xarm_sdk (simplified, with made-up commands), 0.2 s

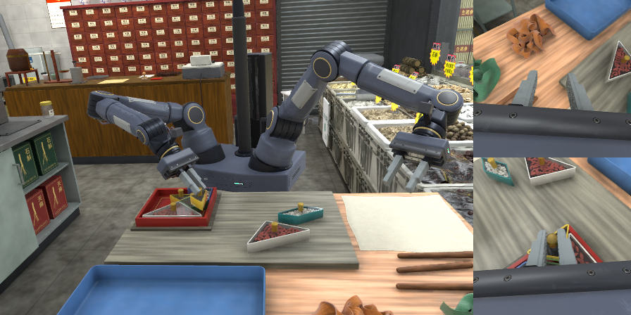R 489 84 115, 17 74 -64, 97 -23 0, 14. L 485 590 199, 73 -35 -59, -44 -90 0, 40. Camera 1281 583 538, -85 -40 -34, -41 91 -5
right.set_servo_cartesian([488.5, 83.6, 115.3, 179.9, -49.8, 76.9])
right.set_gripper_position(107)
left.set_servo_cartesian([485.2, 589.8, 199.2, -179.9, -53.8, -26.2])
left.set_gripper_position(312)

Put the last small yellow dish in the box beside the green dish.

right.set_servo_cartesian([489.8, 83.6, 110.5, 179.9, -49.8, 76.9])
right.set_gripper_position(3)
left.set_servo_cartesian([485.3, 589.7, 199.3, -179.9, -53.8, -26.2])
